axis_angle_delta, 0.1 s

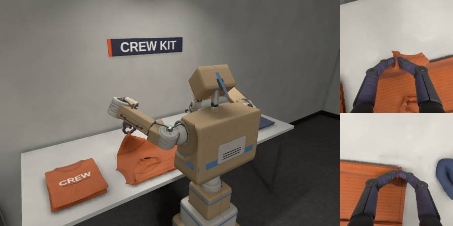R 513 -235 876, 30 0 -95, 0 -100 0, 0, tips 0 -6 146, 0 11 146. L 578 248 943, 50 -12 -86, -23 -97 0, 1, tips 0 8 147, 0 -9 147. Base. Camera -691 743 1633, 77 -51 -37, -55 -84 1

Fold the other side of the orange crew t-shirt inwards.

right position: -1.1 -0.1 0.8; rotation: -0.46 -0.89 0.00 1.0; thumb: 0.0 2.8 -1.9; index: 0.0 -4.1 -2.8
left position: -2.3 0.0 1.7; rotation: 0.06 0.62 0.78 1.3; gripper: 0.0; thumb: 0.0 -3.1 -2.0; index: 0.0 4.1 -3.0
base: 0.0 0.0 0.0
